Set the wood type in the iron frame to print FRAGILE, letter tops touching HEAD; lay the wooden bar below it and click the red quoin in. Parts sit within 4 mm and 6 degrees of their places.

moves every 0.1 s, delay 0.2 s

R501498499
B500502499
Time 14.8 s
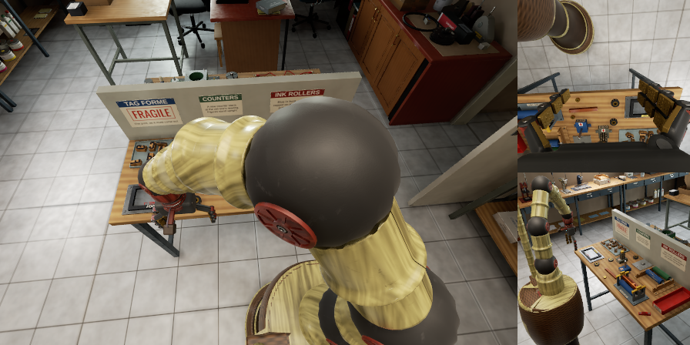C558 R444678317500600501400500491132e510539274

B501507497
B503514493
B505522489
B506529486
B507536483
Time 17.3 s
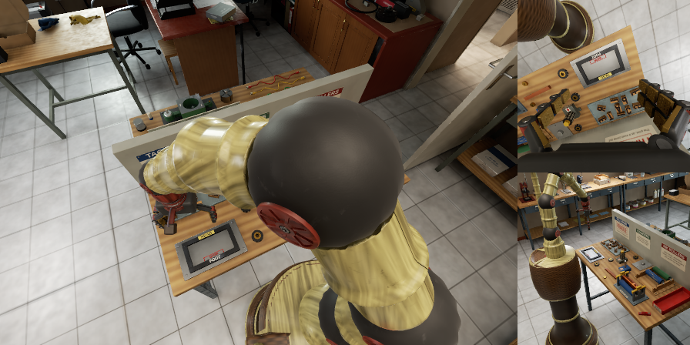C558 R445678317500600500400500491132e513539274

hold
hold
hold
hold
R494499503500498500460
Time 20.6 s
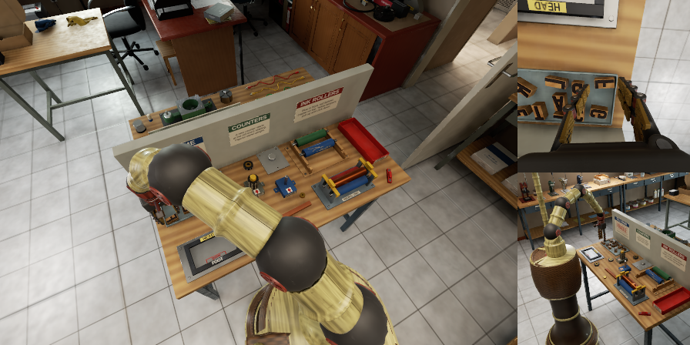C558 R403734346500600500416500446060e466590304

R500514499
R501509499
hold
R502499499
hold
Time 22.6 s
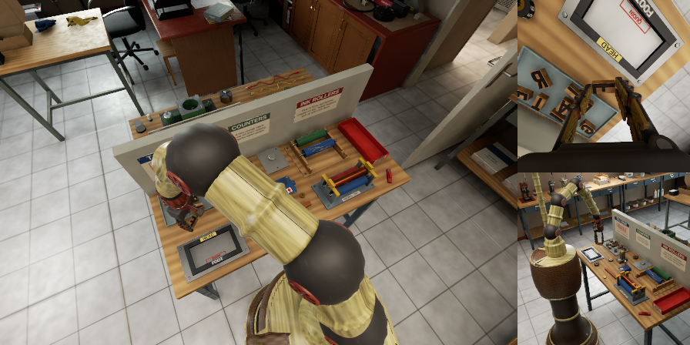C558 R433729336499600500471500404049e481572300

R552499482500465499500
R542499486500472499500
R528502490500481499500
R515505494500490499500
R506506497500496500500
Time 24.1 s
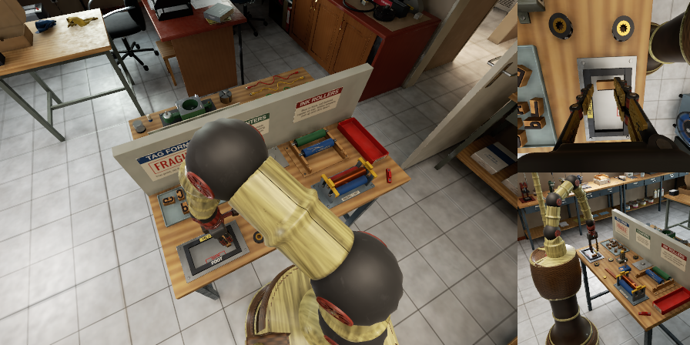C558 R464732324513599506545500411045e487567295

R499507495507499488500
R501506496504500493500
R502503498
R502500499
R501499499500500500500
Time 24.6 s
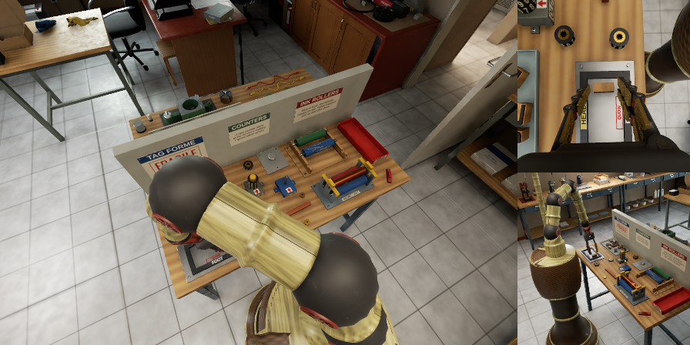C558 R463736321537591519546500411058e475577289

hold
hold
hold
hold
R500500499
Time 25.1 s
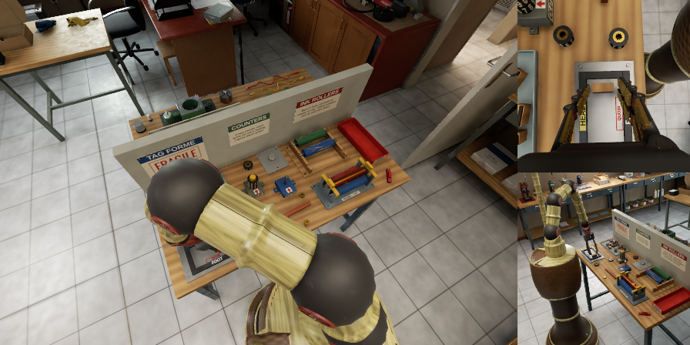C558 R463737321538591519546500411058e474578288

R499503499
R499507499
R500510499
R500509499
R500505499500500501485
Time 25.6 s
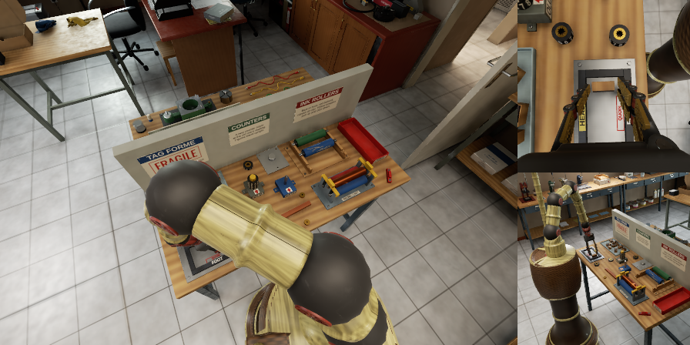C558 R462739321538591519546500411058e473579289

R501501500
R501499500
hold
hold
hold
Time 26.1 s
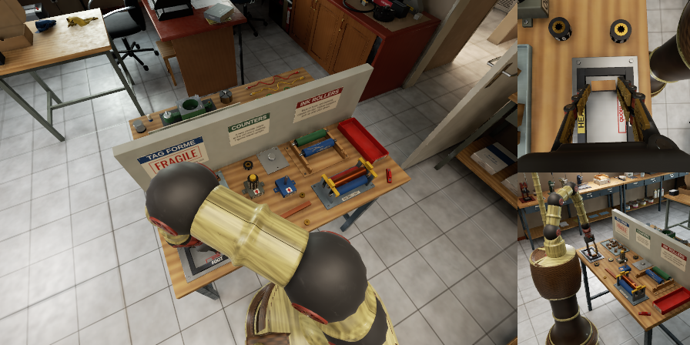C558 R462742321537591519546500411055e472582290

hold
hold
R501498499501500500493
R501498499501500500504
hold
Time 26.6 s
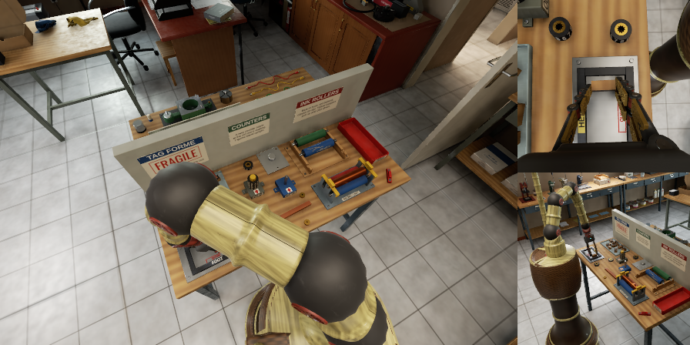C558 R462742321537591519546500411049e471582290

hold
R502498500498500502500
R502496500497500505500
R503495500495500510500
R503494499492500515500
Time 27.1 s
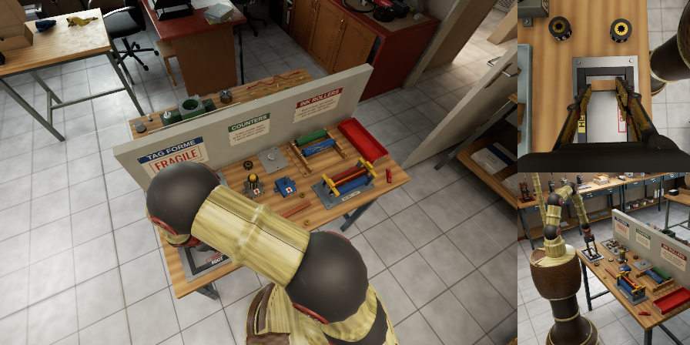C558 R462742321536592518546500411049e472582290

R504494499489500519500
R503494500489500521500
R502496501491500518500
R502497502494501512500
R502498501495501509500
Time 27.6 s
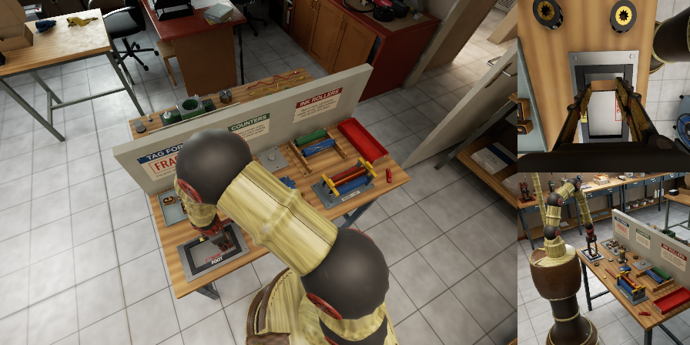C558 R463739321507600503546500411049e483572297

R502498500496500509500
R502498500496500509500
R503498499495500511500
R503498499493500514500
R503499500492500517500
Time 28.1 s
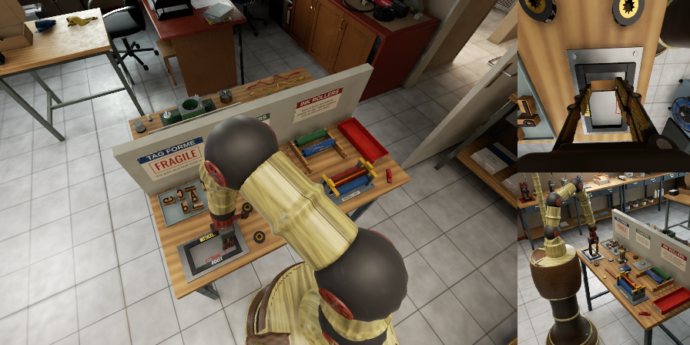C558 R464739322490599494545499411049e493571302

R503500501491500520500
R503502501490500522500
R503503501490500521500
R502503501491500519500
R502502500493500515500
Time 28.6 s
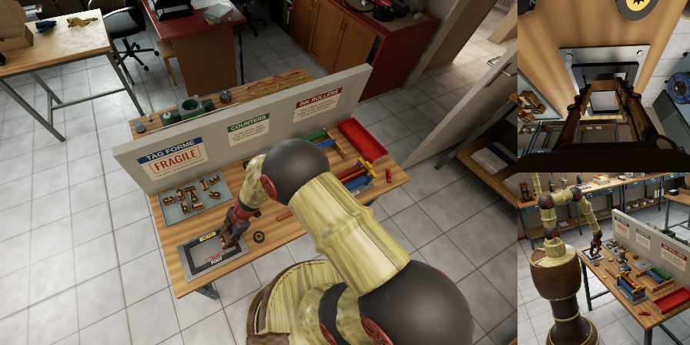C558 R464740323459588479545500411049e513582301

R502502499496500510500
hold
R500500498500501501500
hold
R501500498
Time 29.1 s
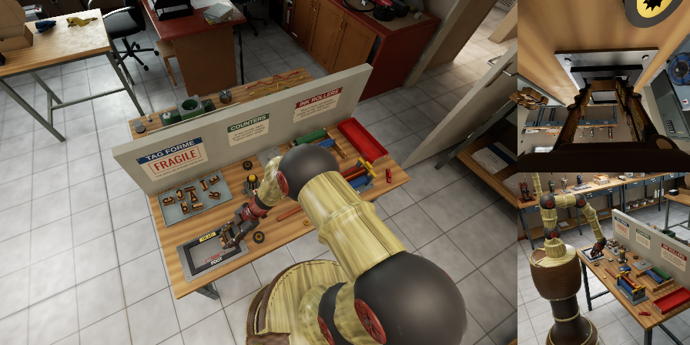C558 R464742323442576471545500411049e520592306

R501500498500500499510
hold
R501499498
R501498498
R501497498501499499500
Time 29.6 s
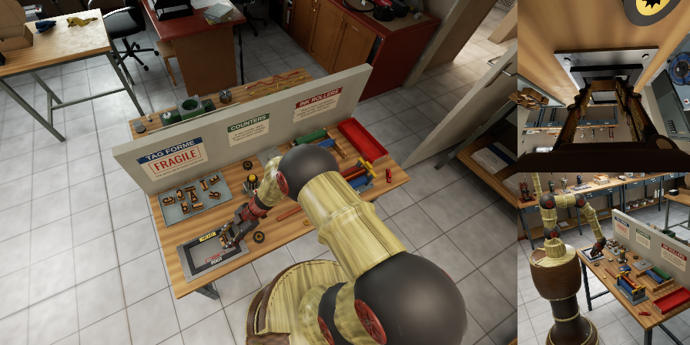C558 R464741323442576471545500411049e520592306

R501494498502499496500
R501491498504500492500
R500490498506500488500
R500491498507500484500
R499493498508500482500
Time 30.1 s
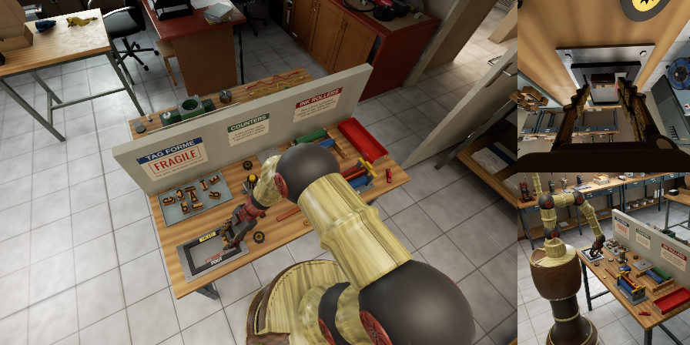C558 R465739322449582474545500411059e519588303

R499495499509500481500
R500497498510499481500
R500498499510499481500
R500498498508500483500
R499498498506500486500
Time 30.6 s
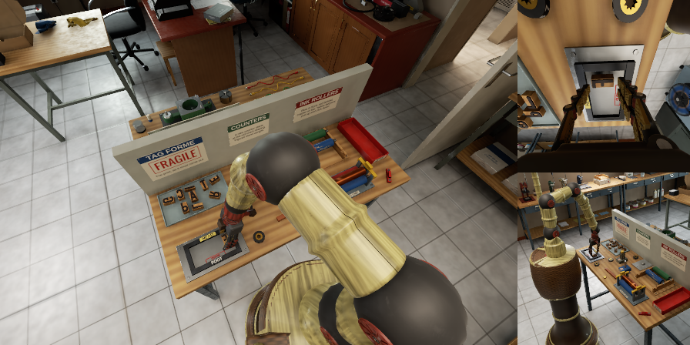C558 R464737322479597489546500411059e507575298

R500499498505500489500
R501499499504500492500
R502499499503500495500
hold
hold
